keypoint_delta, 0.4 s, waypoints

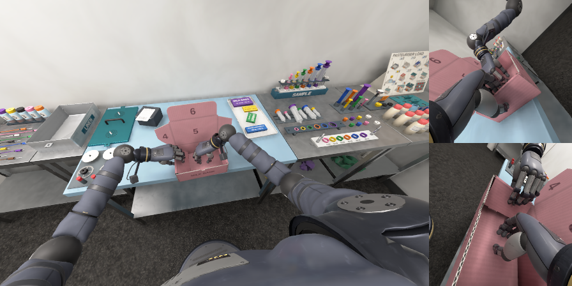R -53 615 403, -1 100 1, -100 -1 0, 24, tips 15 28 123, 21 66 124, 4 68 125, -13 70 122, -28 72 110. L -174 574 374, 34 90 27, -91 39 -15, 30, tips 15 -24 125, 21 -70 126, 4 -69 125, -12 -64 122, -27 -65 109. Base. Head -19 50. Camera 1492, 0 76 65, 100 0 0

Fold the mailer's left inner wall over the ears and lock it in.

R502510501506501498495501497t500496501i500503501m500501501l500500500 L552537494409475548376513547t500488497i499506499m501503499r500501500l500501500 B500500500 E501500
